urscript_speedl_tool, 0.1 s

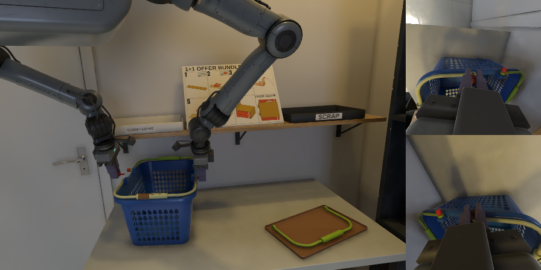R -20 358 851, 0 94 34, -1 34 -94, 13. L -343 325 837, 1 94 34, 1 -34 94, 13. Base. Camera 1372, -1 23 97, 100 5 0

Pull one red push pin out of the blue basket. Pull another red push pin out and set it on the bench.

speedl(in_tool([0.000, 0.000, 0.000, 0.00, 0.00, 0.00]), a=5) # right
rq_move(254) # right
speedl(in_tool([-0.190, -0.003, 0.010, 0.00, 0.00, 0.00]), a=5) # left
rq_move(254) # left
set_base([0.000, 0.000, 0.00])
